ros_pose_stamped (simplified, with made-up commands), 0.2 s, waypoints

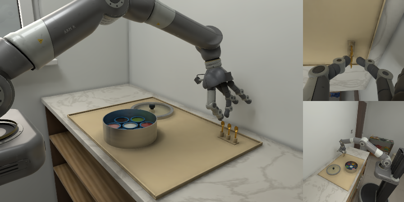R 789 -141 966, 7 -30 -95, 100 -4 9, 13, tips 0 -19 176, 30 124 157, 0 17 178, -30 125 157. Base. Camera 25 -630 1300, 61 73 -32, 77 -64 1
pose: {position: {x: 0.7892, y: -0.1407, z: 0.9656}, orientation: {x: 0.716, y: 0.681, z: -0.077, w: 0.136}}
gripper: {position: 0.0132}
thumb: {thumb_x: 0.0000, thumb_y: -0.0195, thumb_z: 0.1755}
index: {index_x: 0.0303, index_y: 0.1243, index_z: 0.1574}
middle: {middle_x: 0.0000, middle_y: 0.0170, middle_z: 0.1780}
ring: {ring_x: -0.0303, ring_y: 0.1245, ring_z: 0.1572}
base: {forward: 0.0000, left: 0.0000, turn_left: 0.000}

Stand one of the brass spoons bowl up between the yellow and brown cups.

pose: {position: {x: 0.7900, y: -0.1397, z: 0.9411}, orientation: {x: 0.716, y: 0.680, z: -0.076, w: 0.136}}
gripper: {position: 0.0116}
thumb: {thumb_x: 0.0000, thumb_y: -0.0179, thumb_z: 0.1755}
index: {index_x: 0.0303, index_y: 0.1246, index_z: 0.1571}
middle: {middle_x: 0.0000, middle_y: 0.0151, middle_z: 0.1780}
ring: {ring_x: -0.0303, ring_y: 0.1253, ring_z: 0.1565}
